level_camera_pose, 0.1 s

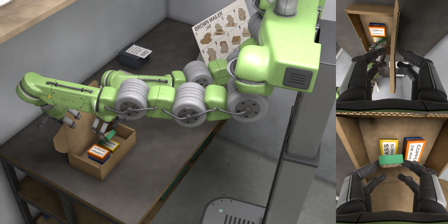R -246 1121 1156, -24 97 -1, -47 -12 -87, 44, tips 18 -32 146, 18 28 146, -18 21 145, -18 -22 145. L -351 985 1080, 22 88 41, -88 0 47, 26, tips 19 21 146, 18 -21 147, -18 -21 147, -18 21 147. Base. Camera 1202, 0 66 75, 100 0 0
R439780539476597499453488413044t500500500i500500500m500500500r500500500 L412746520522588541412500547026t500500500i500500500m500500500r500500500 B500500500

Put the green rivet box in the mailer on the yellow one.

R441782538474596501455489411029t500505499i500493498m500499500 Lt500501500
